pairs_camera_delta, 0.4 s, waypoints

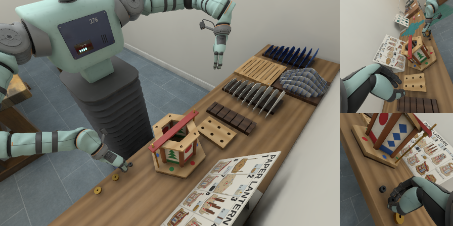R -202 230 708, 7 67 74, 90 28 -34, 11, tips 13 27 104, 20 51 106, 5 49 106. L 194 -203 707, 7 67 74, 9 -74 66, 13, tips 13 -27 104, 18 -52 106, 4 -52 105. Base. Camera 689, -7 -67 -74

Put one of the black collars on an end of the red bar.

R: position x=+80 y=-75 z=-119 rotation rx=+0.7 ry=+4.1 rz=+4.3 grip=-11 thumb thumb_x=+0 thumb_y=+7 thumb_z=-2 index index_x=+0 index_y=-3 index_z=-1 middle middle_x=+0 middle_y=-3 middle_z=-1 | L: position x=+0 y=+0 z=+0 grip=-1 thumb thumb_x=+0 thumb_y=+1 thumb_z=+0 index index_x=+0 index_y=+0 index_z=+0 middle middle_x=+0 middle_y=+0 middle_z=+0
